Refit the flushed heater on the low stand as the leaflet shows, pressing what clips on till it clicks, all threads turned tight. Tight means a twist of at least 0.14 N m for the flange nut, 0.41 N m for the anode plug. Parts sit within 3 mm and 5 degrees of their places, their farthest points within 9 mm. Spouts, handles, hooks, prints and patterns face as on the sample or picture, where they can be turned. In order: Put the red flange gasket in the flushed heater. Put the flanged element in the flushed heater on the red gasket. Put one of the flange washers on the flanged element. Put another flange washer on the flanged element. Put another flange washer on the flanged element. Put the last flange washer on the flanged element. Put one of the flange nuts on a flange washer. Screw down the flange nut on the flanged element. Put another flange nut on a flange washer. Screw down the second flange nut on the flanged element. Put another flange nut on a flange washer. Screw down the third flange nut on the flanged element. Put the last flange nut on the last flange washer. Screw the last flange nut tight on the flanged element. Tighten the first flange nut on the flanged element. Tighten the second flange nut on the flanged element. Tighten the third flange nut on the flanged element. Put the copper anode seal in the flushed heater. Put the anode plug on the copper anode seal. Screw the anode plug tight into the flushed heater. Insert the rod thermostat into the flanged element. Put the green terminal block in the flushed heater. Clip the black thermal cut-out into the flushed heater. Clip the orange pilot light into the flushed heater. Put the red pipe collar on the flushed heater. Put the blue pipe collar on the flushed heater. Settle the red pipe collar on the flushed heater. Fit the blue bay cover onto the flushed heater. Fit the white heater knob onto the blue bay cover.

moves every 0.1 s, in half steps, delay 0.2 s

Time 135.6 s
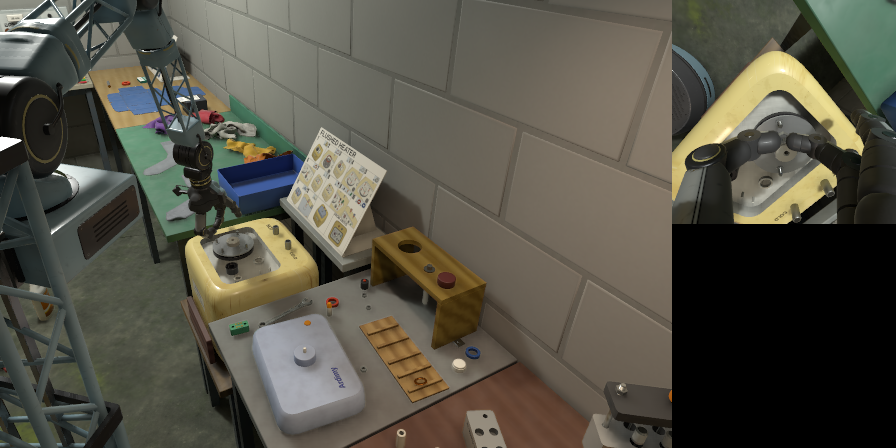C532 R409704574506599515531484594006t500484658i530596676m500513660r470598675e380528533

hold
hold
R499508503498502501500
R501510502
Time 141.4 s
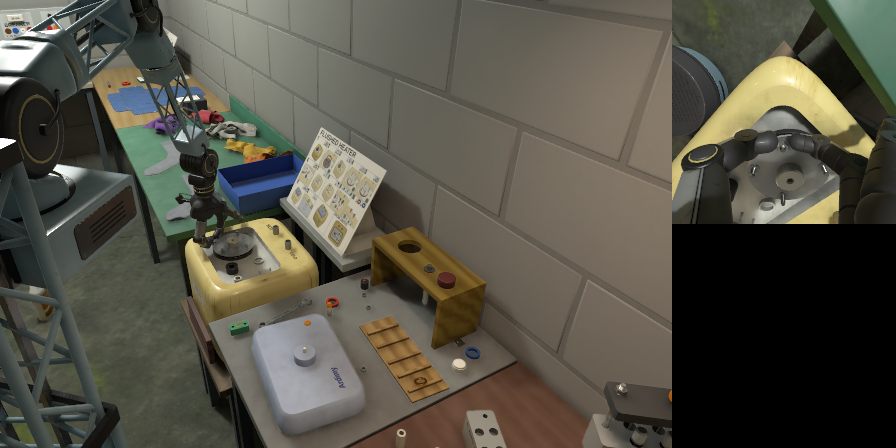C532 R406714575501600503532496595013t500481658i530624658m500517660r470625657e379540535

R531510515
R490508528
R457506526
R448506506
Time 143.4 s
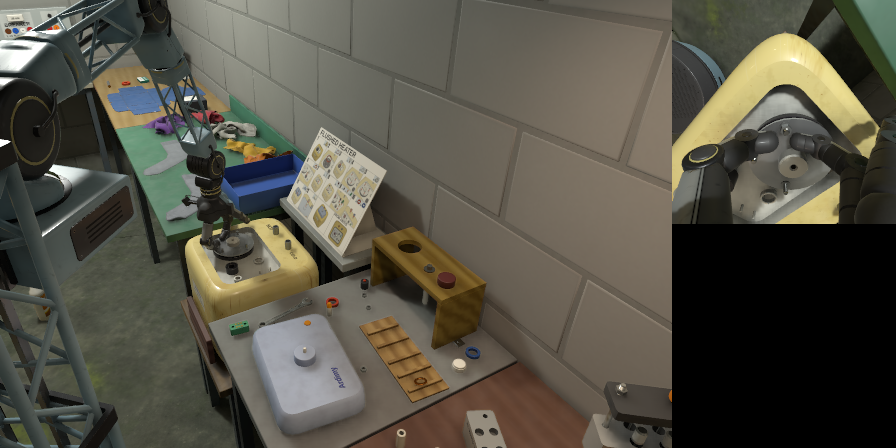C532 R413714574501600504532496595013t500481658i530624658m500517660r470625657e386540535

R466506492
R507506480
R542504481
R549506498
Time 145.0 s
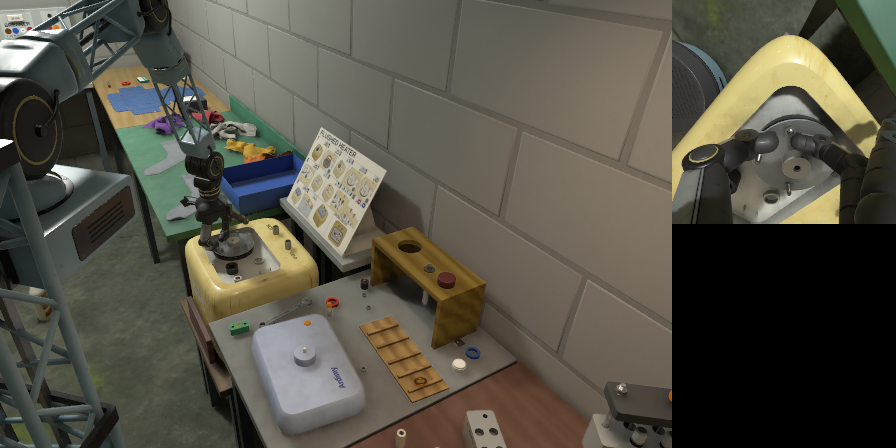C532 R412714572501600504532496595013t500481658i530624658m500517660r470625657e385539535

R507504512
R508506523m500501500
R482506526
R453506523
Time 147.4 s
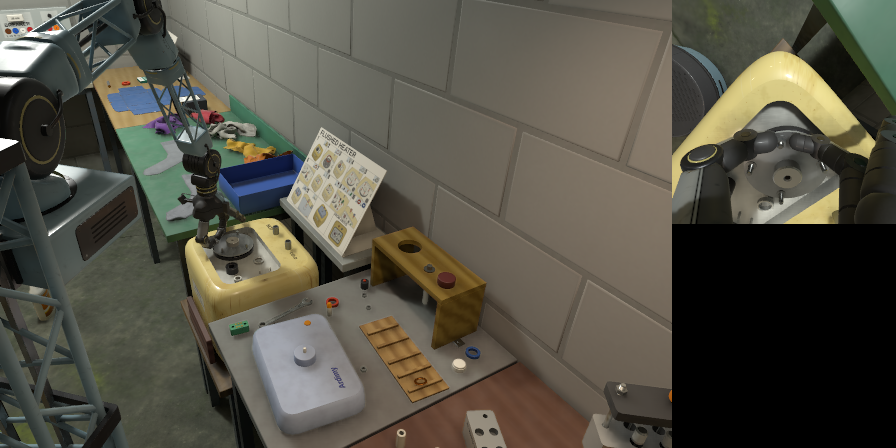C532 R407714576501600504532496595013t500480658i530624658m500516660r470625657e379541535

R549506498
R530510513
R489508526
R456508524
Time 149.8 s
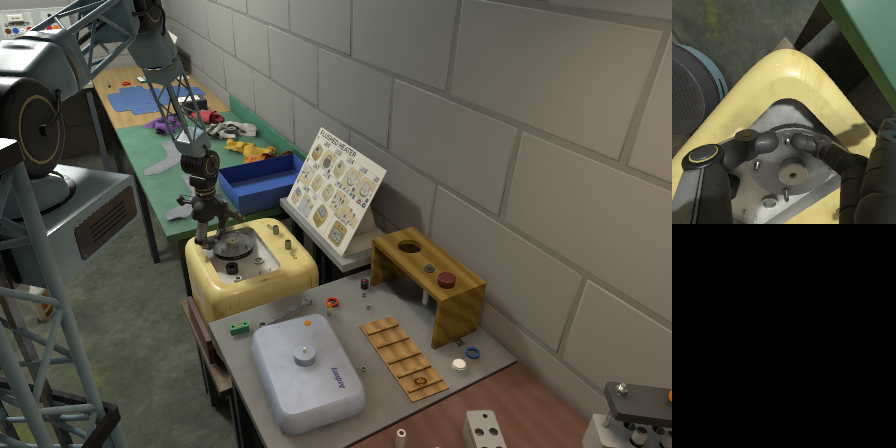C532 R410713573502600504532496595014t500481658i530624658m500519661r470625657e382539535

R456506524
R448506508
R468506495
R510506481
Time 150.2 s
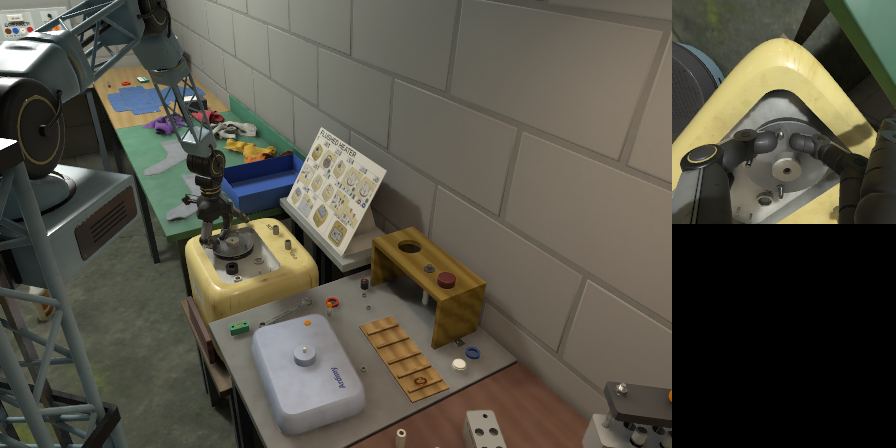C532 R410714575501600503532497595014t500480658i530624658m500516660r470625657e382541535

R542504481
R546506497m500499500
R527510512
R487508526
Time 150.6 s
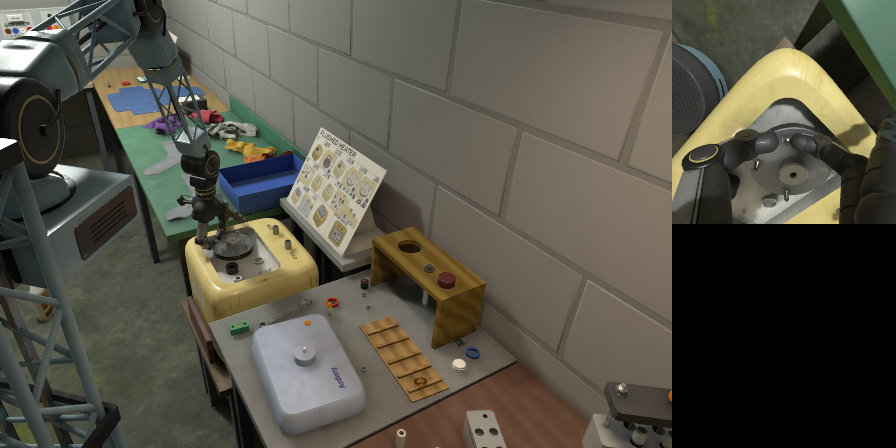C532 R410713573502600504532496595014t500481658i530624658m500519660r470625657e382539535

R456506524
R450506509
R468506495
R508506482
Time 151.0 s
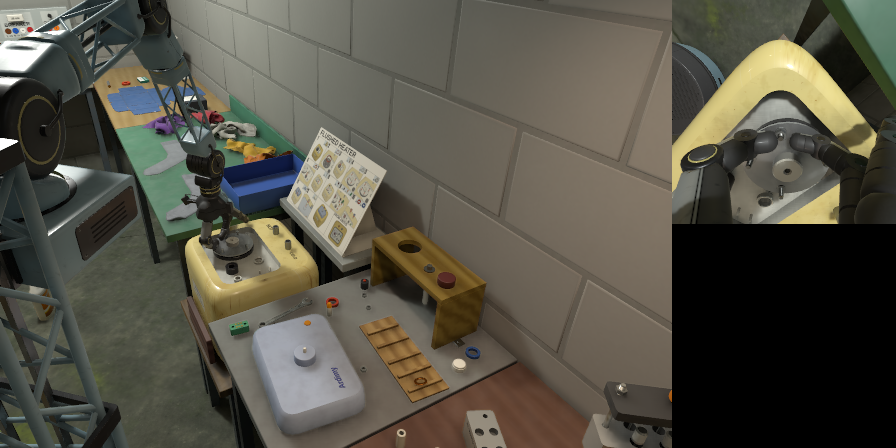C532 R410714575501600503532497595014t500480658i530624658m500517660r470625657e382541535

R541504480
R541506487
Rm500497499
hold
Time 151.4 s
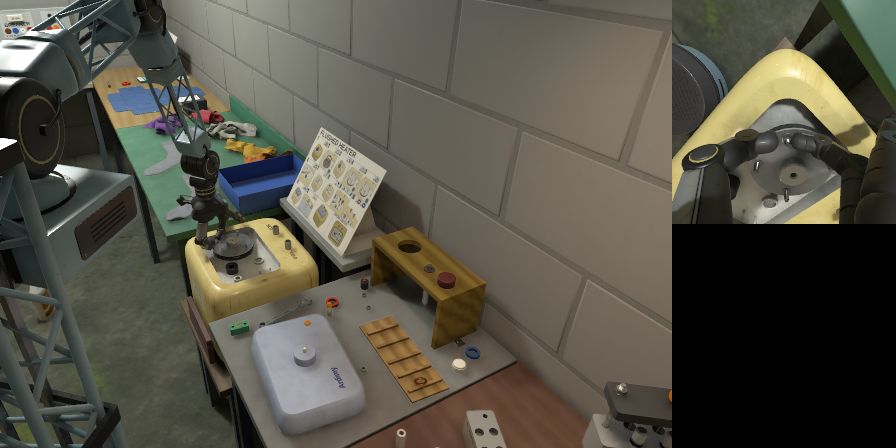C532 R410713573502600504532496595014t500481658i530624658m500519661r470625657e382539535

hold
hold
hold
R507506512
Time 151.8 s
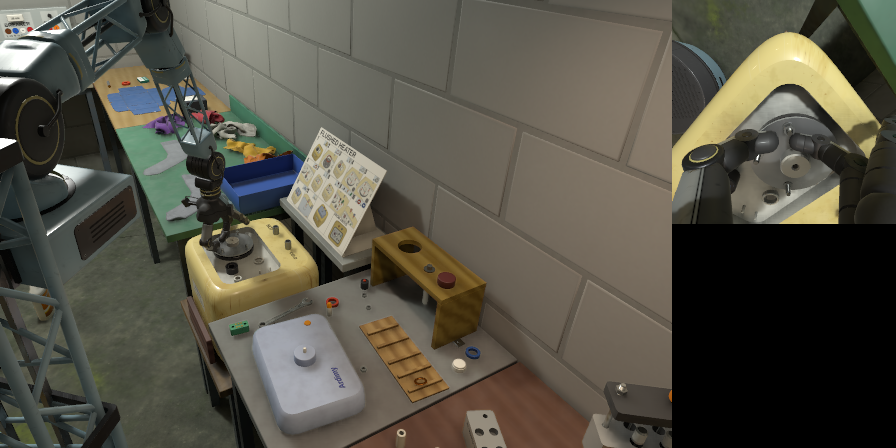C532 R412714572501600504532496595012t500481658i530624658m500516660r470625657e385539535

R508504523
R482504526
R453506523
R449506507
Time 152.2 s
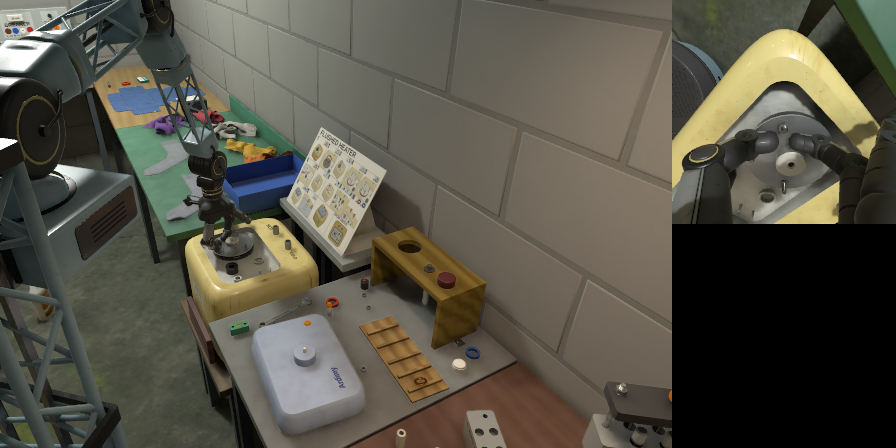C532 R414714574501600504532496595012t500481658i530624658m500516660r470625657e385540535

R468506495
R511506483
R543506483
R546506497
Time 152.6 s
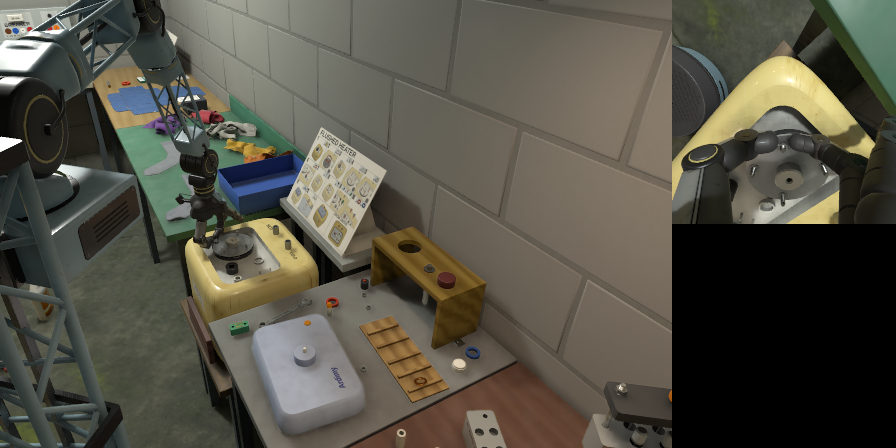C532 R406714575501600504532496595012t500481658i530624658m500516660r470625657e379540535

R529510511
R488508525
R456508524
R450506509
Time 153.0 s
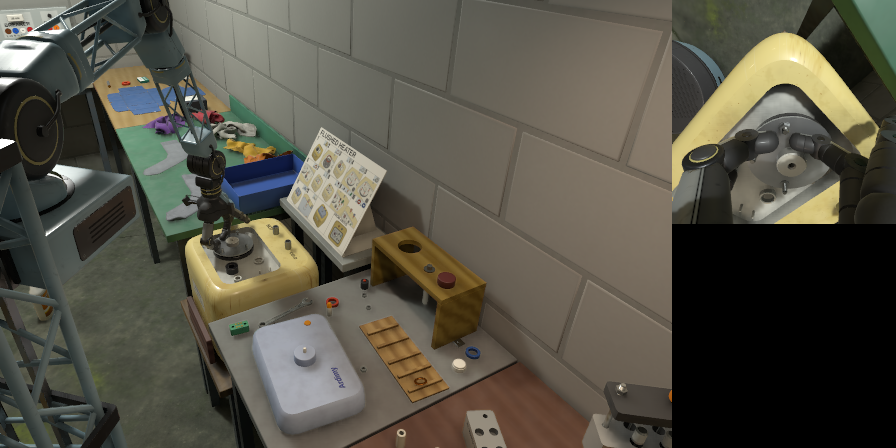C532 R413714574501600504532496595012t500481658i530624658m500516660r470625657e385540535

R469506494
R508506482
R541504484
R548506496m500499500
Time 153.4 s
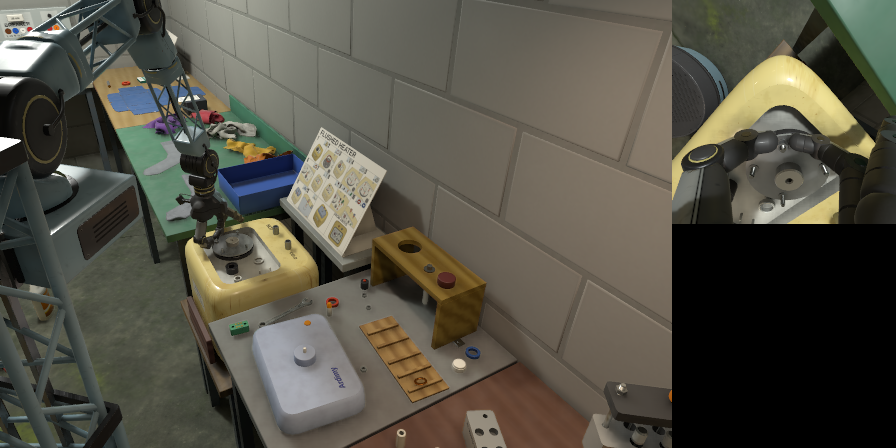C532 R407714575501600504532496595012t500481658i530624658m500516660r470625657e379540535

R529510511e601492488
R487508526
R454506525
R448506508
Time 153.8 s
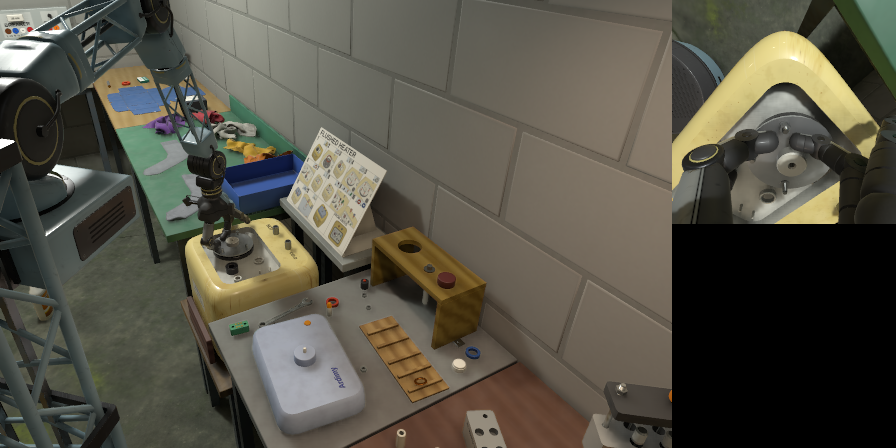C532 R413714574501600504532496595012t500481658i530624658m500517660r470625657e385540535

R468506495
R508506482
R542504481
R541506487
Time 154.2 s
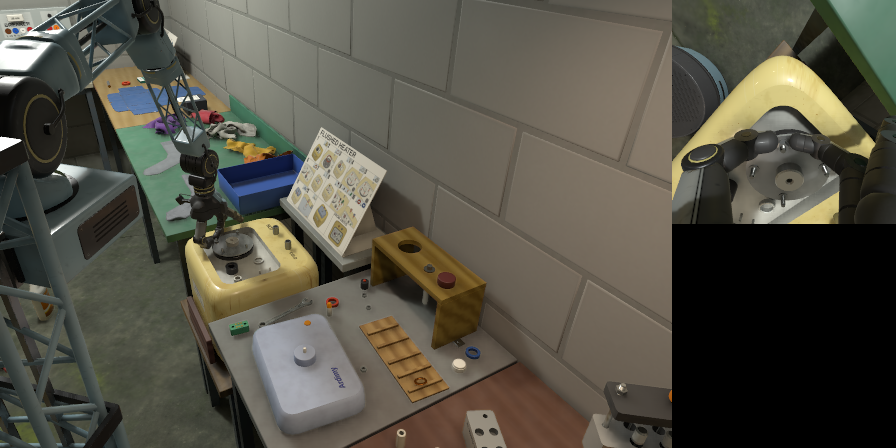C532 R406714575501600503532496595012t500481658i530624658m500516660r470625657e378540535

hold
Rm500499499
hold
hold
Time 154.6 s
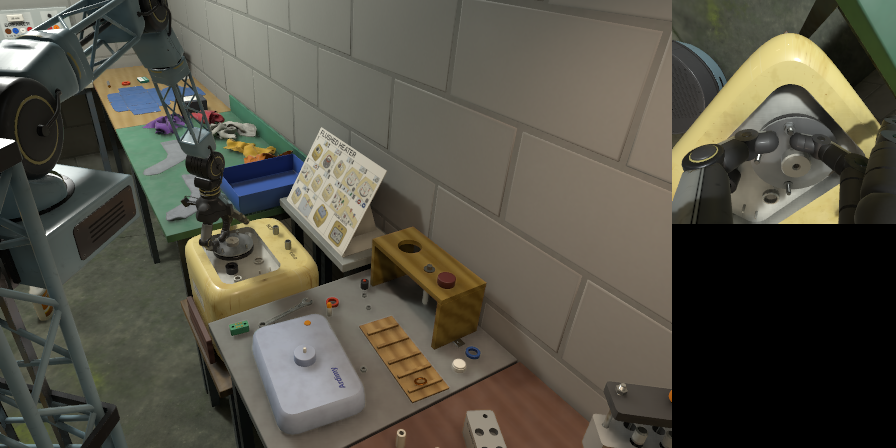C532 R412714572501600504532496595013t500481658i530624658m500517661r470625657e384539535

hold
hold
R497504504
hold
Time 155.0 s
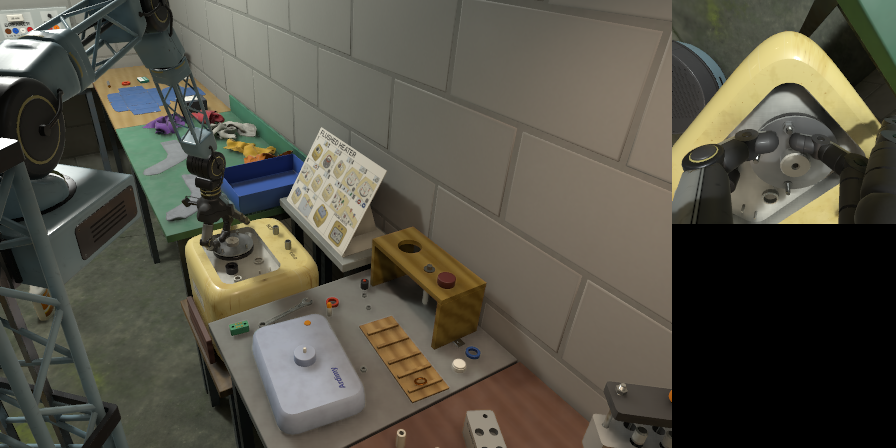C532 R413714572501600504532496595012t500481658i530624658m500516660r470625657e384539535

hold
hold
R505506513
R505506522
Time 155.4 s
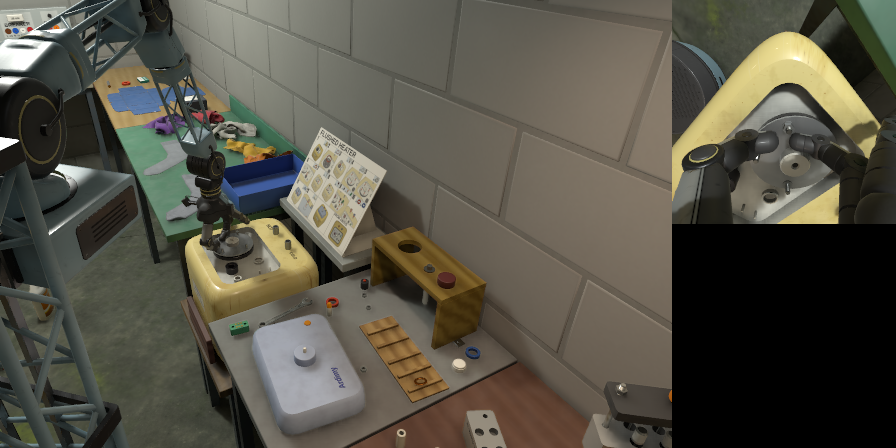C532 R412714572501600504532496595012t500481658i530624658m500516660r470625657e384539535

R482506526
R453506523
R449506507
R466506496
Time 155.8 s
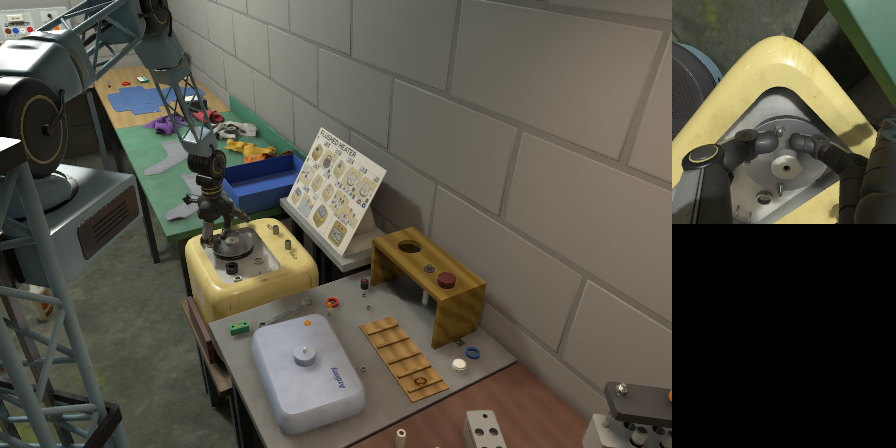C532 R411714575501600503532497595013t500480658i530624658m500516660r470625657e383540535

R510506481
R545504482
R548506496
R527510512
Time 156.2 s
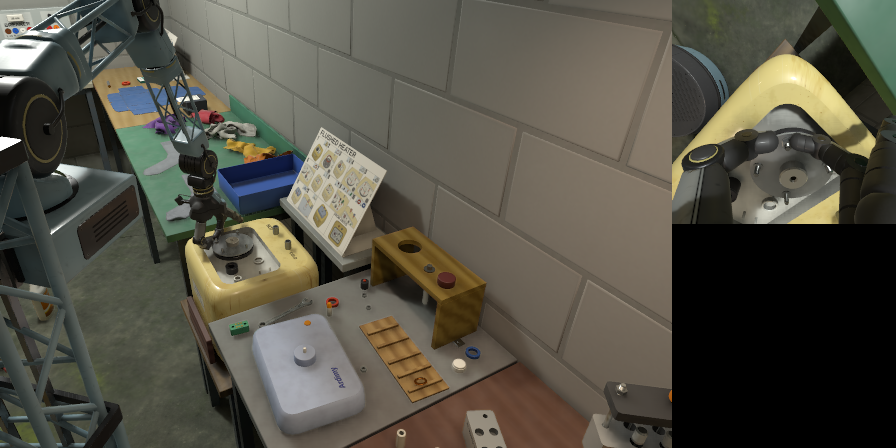C532 R408713574502600504532496595014t500481658i530624658m500518661r470625657e379539535

R487510526
R457508526
R453506510
R468506495
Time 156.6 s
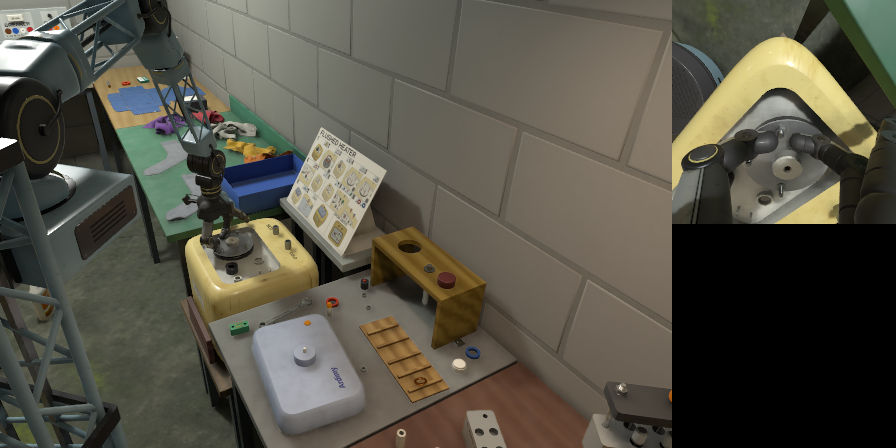C532 R411714575501600503532496595013t500480658i530624658m500517660r470625657e383540535

R510506481
R542504481
R548506496
R529510511
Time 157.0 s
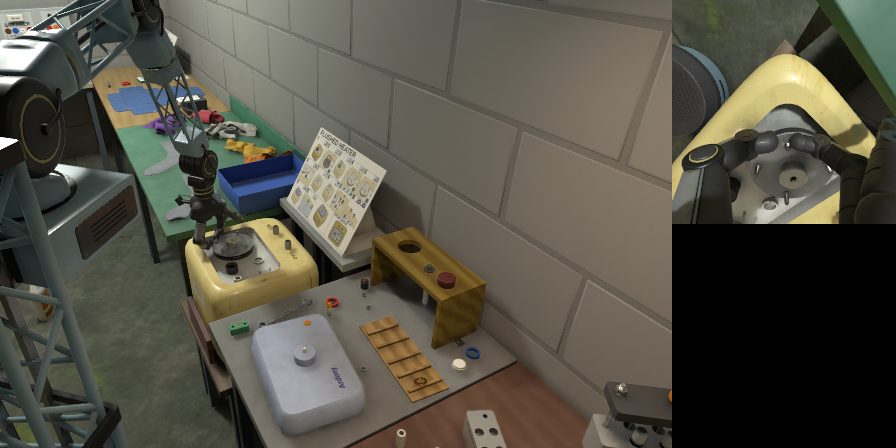C532 R408713574502600504532496595014t500481658i530624658m500518661r470625657e379540535

R489508526
R457506526
R450506509
R468506495
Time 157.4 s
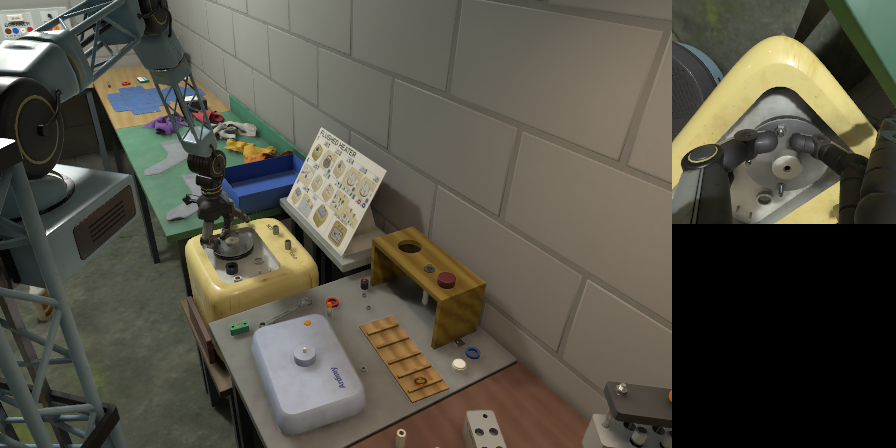C532 R411714575501600503532497595014t500480658i530624658m500517660r470625657e384541535

R508506482
R540504481
R539506488m500499500
R522508495498502501500m500497499
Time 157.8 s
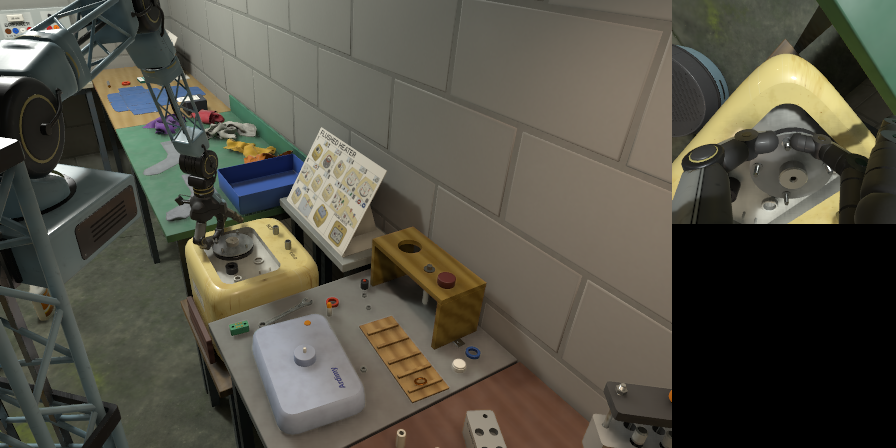C532 R408714574501600504532496595014t500481658i530624658m500518661r470625657e380540535

hold
hold
hold
hold
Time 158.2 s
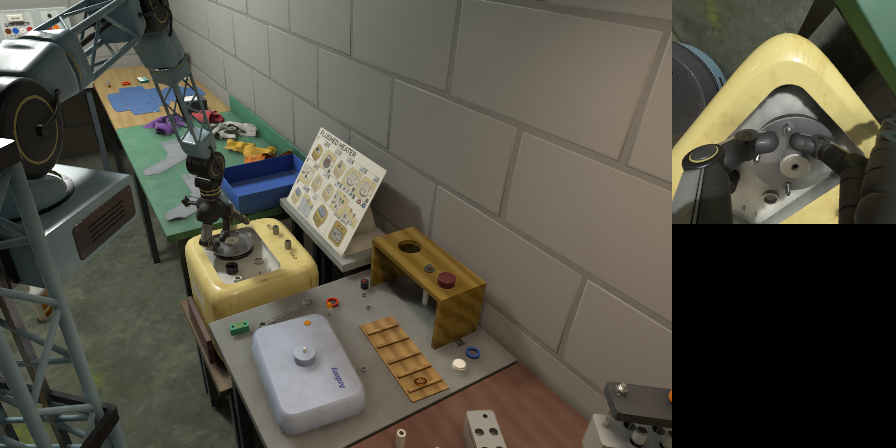C532 R412714572501600504533496594012t500481658i530624658m500516660r470625657e385540535

R505504513
R507504521
R484506525
R453506523
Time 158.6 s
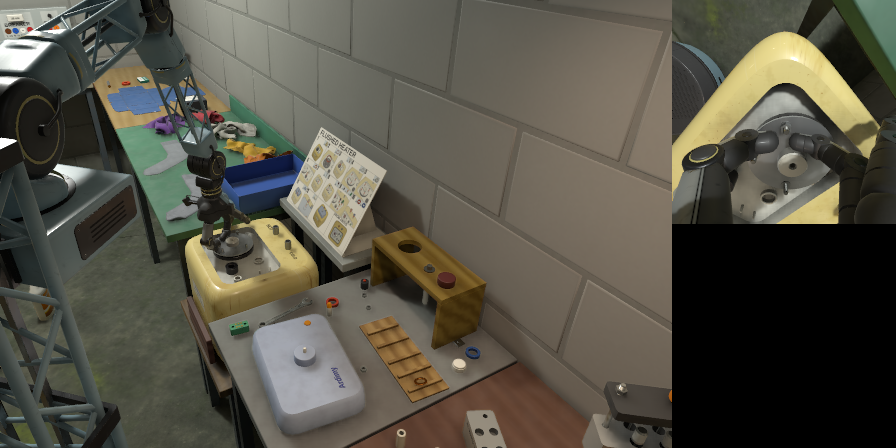C532 R413714574501600504533496594012t500481658i530624658m500516660r470625657e385540535

R446506509
R461506496
R508506482
R540504481
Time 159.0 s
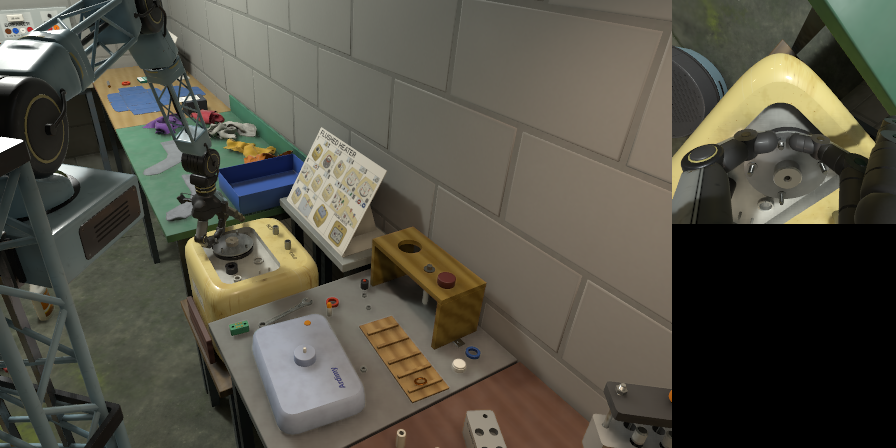C532 R407714576501600504533496594012t500481658i530624658m500516660r470625657e379540535

R542506486m500499500
Rm500498499
hold
hold
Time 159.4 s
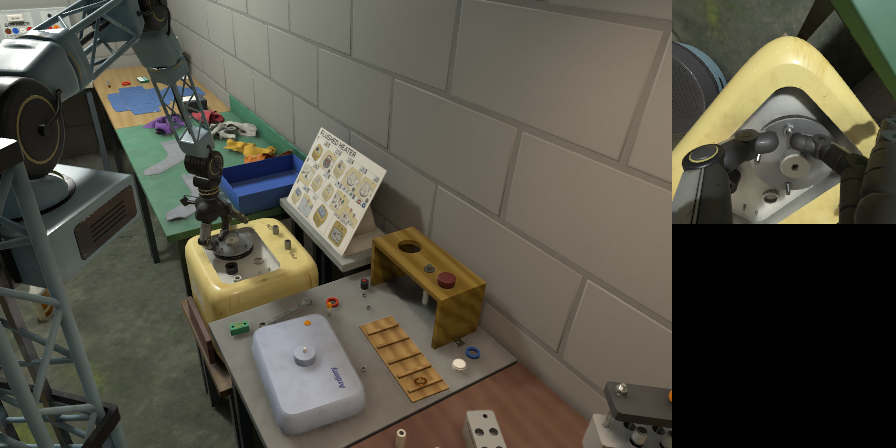C532 R412713572501600504533496594013t500481658i530624658m500517660r470625657e384539535

hold
hold
R499490503t500499500
R500470500
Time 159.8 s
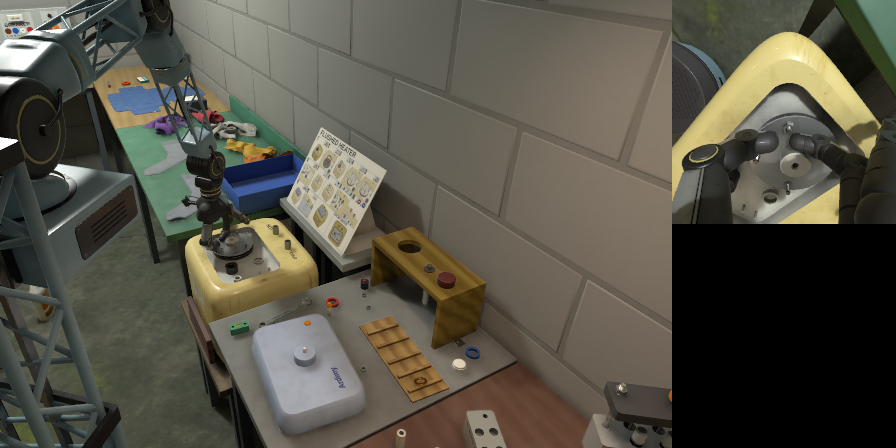C532 R412714572501600504533496594012t500481658i530624658m500517660r470625657e385539535

R513450486500496500500
R529442466500492500500
R555450438501488502500
R573468417501488502500
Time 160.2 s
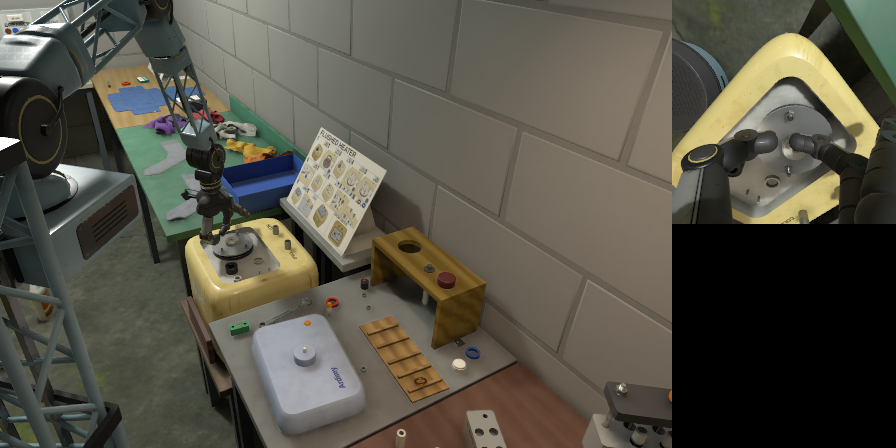C532 R415706570501600504531495595013t500481658i530624658m500517660r470625657e385533533

R585486405501486502500
R586498403499486503500
R588504403499486503500
R587506402501488502500
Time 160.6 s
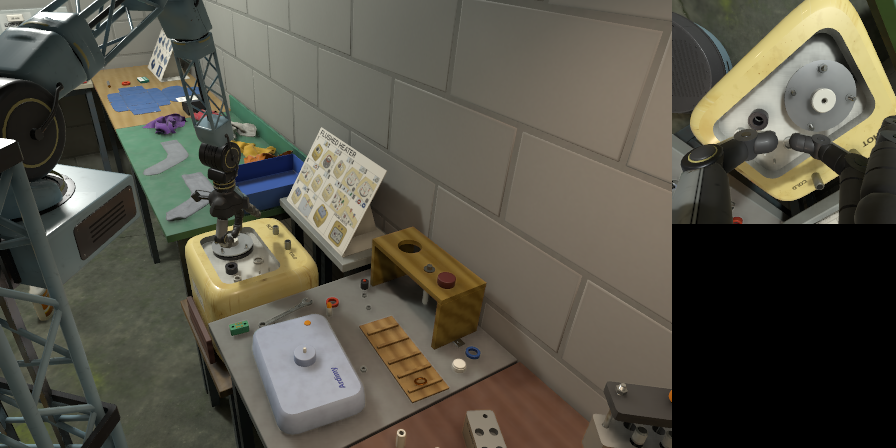C532 R430698552500600507522493597013t500480658i530624658m500517660r470625657e404520527

R585504401502488504500
R582504400502486504500
R578502402501486502500
R576502401501486502500
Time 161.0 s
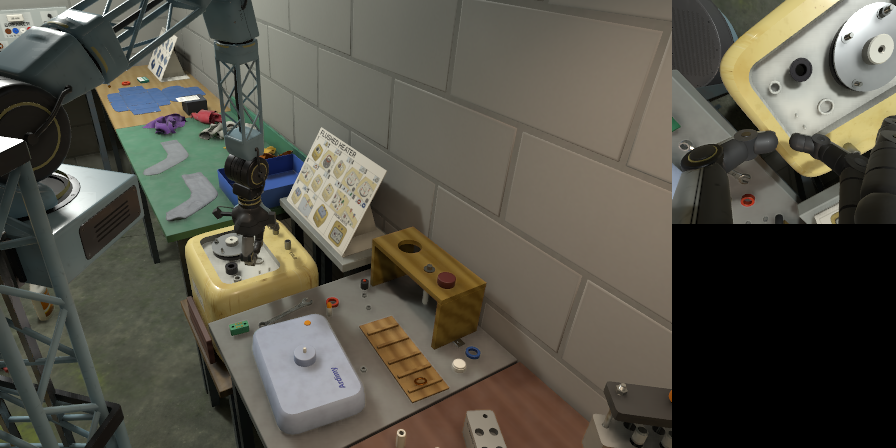C532 R450699531498600508512492599013t500480658i530624658m500517660r470625657e431516515

R573502405501488502500
R579506406501488502500
R581508407501488502500
R578506409501488502500
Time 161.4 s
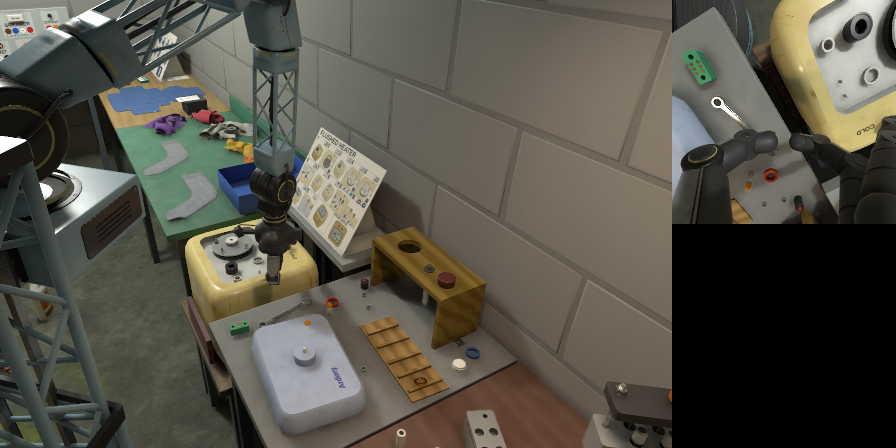C532 R467698510496599510502490599013t500480658i530624658m500517660r470625657e454513498

R576504410502488504500
R576504410502486504500
R580506408501486502500
R578506409501486502500
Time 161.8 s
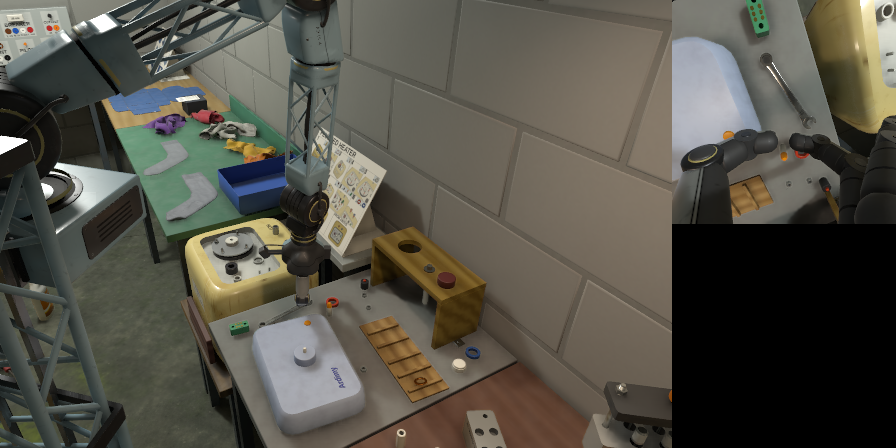C532 R485698490494599511493488599013t500480658i530624658m500517660r470625657e473513475

R576508410502488504500e593556291
R579512406502488504500e582566288
R578520409502486504500
R579532411501486502500
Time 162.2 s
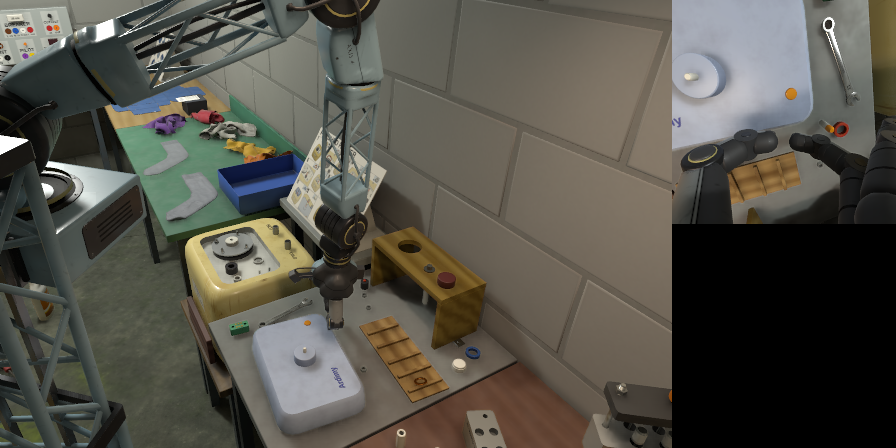C532 R503699470491599512484487598013t500480658i530624658m500517660r470625657e486513448

R564544426501488502500
R544556448503490501500
R524556473
R508548493499496498500
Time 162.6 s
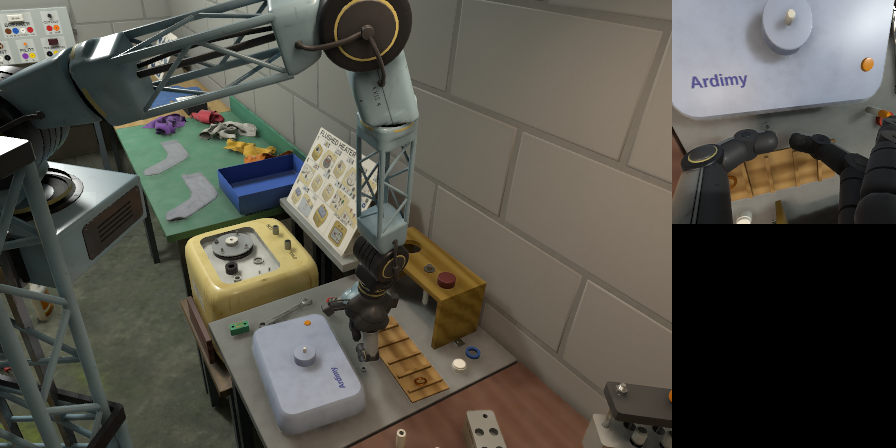C532 R518705452488598512475485596013t500480658i530624658m500517660r470625657e494521421

R497532504
hold
hold
hold
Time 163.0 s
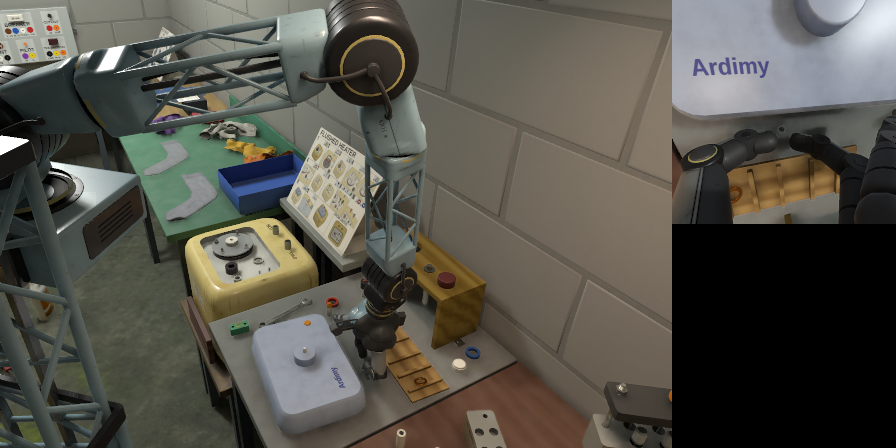C532 R521713449487598513473484595013t500480658i530624658m500517660r470625657e497530416

hold
hold
hold
hold
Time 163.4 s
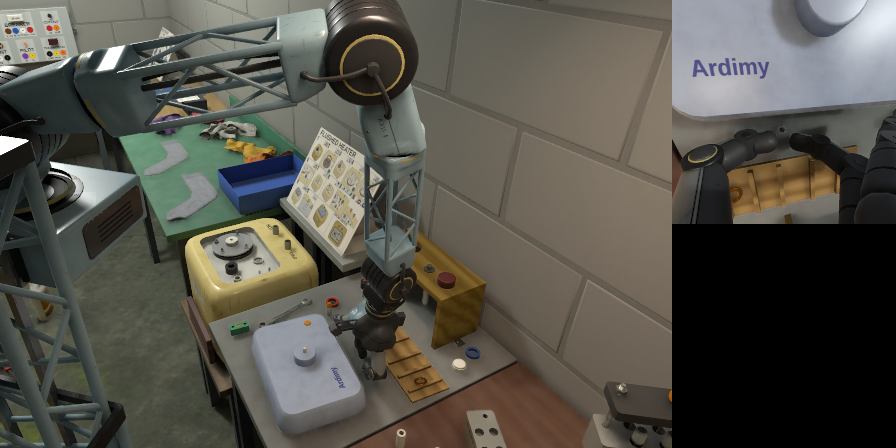C532 R521713449488598513473485595013t500480658i530624658m500517660r470625657e497530416

R495514507
R495522507500498500500
R492528507
R494528506
R495524507
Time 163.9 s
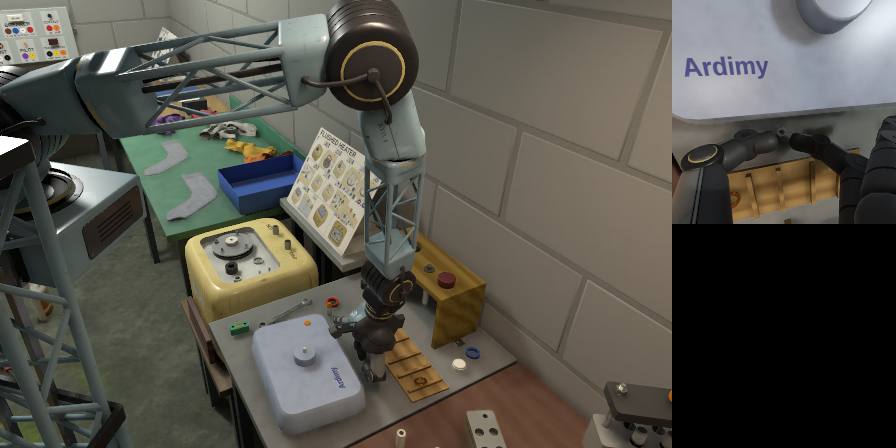C532 R521715449487598513473484595013t500480658i530624658m500517660r470625657e497531416

R497518506497498499500
R497510506
hold
hold
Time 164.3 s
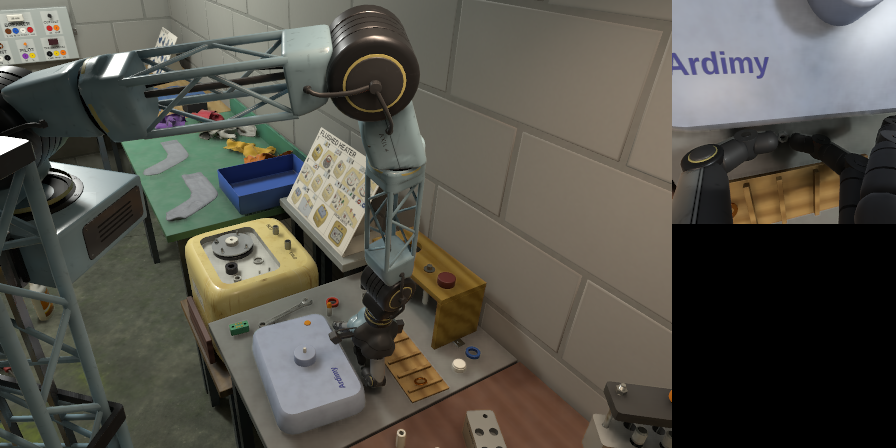C532 R521718449487598512472485595013t500481657i530624658m500517660r470625657e498535417

R496506505t500502500m500499500
Rt500505500m500495500
hold
Rm500495500
Rt500499500m500499500
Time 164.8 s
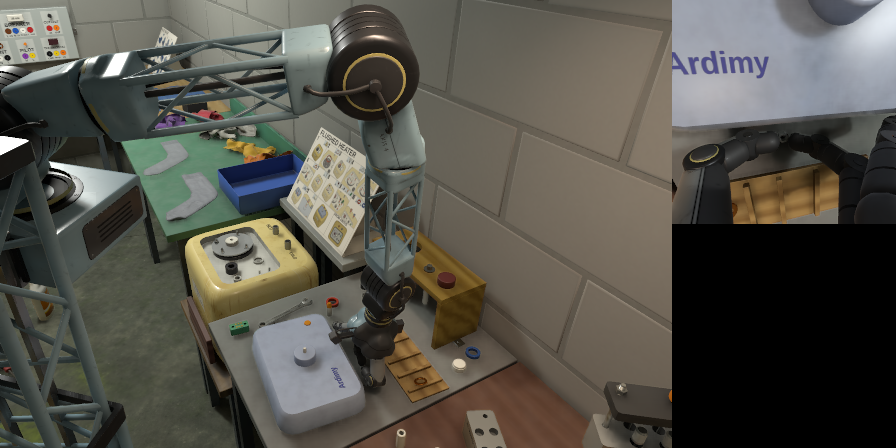C532 R521718449487598512472485595008t500483657i530624658m500514660r470625657e498535417

Rt500500499i500499500m500497498r500498502
Rt500502498i500496504m500494496r500494505
Ri500493505m500496498r500493506
Rt500503499i500494505m500495498r500493506
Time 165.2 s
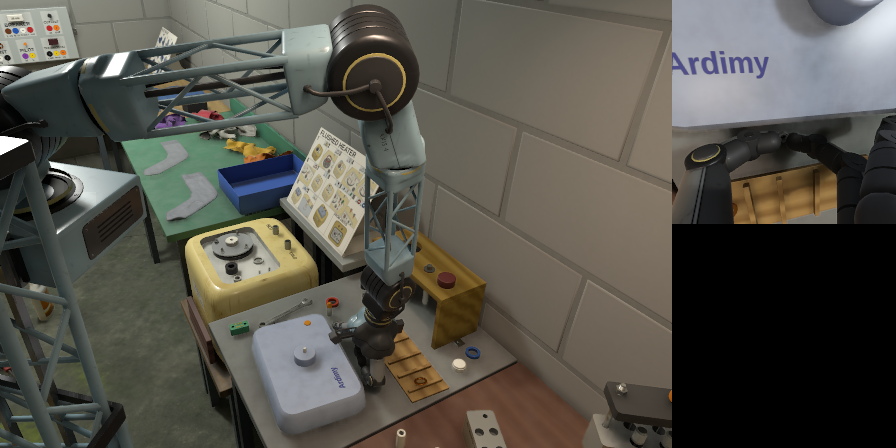C532 R521718449487598512472485595006t500484657i530622660m500513660r470624657e498535417

Ri500492506r500492506
Ri500492506r500492506
Ri500493505m500494497r500492506
Rt500504498i500494504r500492505
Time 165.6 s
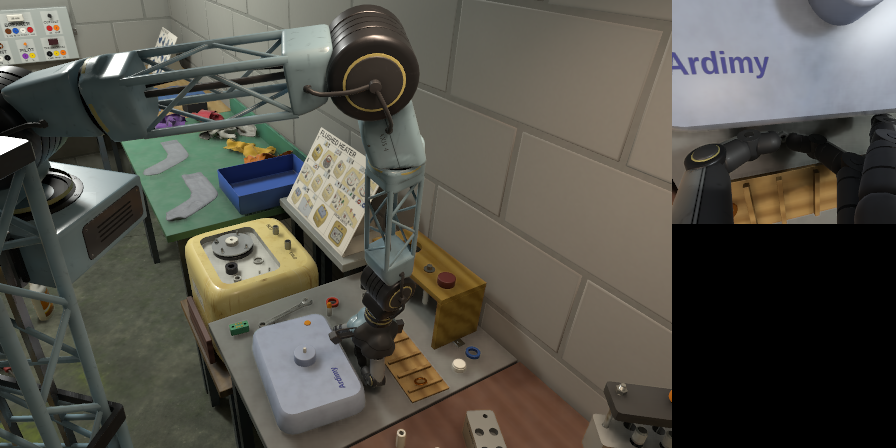C532 R521718449487598512472485595006t500484657i530614666m500513660r470615665e498535417

Ri500495503r500493505
Rr500496502
Ri500497502r500496502
Ri500497502r500501499
